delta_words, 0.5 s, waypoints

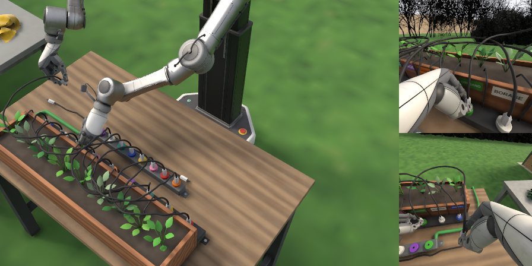R -501 1139 1204, 43 88 -22, -87 33 -36, 2, tips 16 38 134, 17 63 135, 7 49 67, -11 47 60. L -426 1269 1012, -55 83 -6, -4 5 100, 0, tips 17 -40 134, 17 -64 135, 7 -48 67, -11 -47 60. Base. Camera 1340, 1 77 64, 100 -2 0

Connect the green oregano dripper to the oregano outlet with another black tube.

R right 0 close 2t501518494i503482492m500500500r500500500 L right 1 down 8 tipnear 1t504466483i507534481m500500500r500500500 B500500500
